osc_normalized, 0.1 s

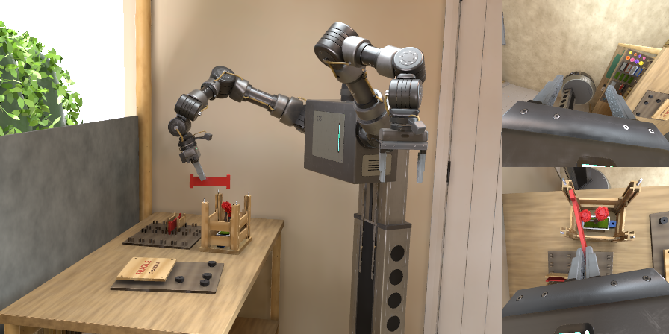R 515 -257 254, -38 14 -91, 36 93 0, 5. L 280 610 383, -1 0 -100, 89 -46 -1, 80. Base. Camera 1182 1769 618, -39 -91 -15, -92 39 2

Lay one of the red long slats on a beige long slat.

[-0.034, 0.045, -0.004, 0.009, 0.005, 0.124, 1.00, 0.000, 0.000, 0.000, 0.000, 0.000, 0.000, -0.45, 0.000, 0.000, 0.000]
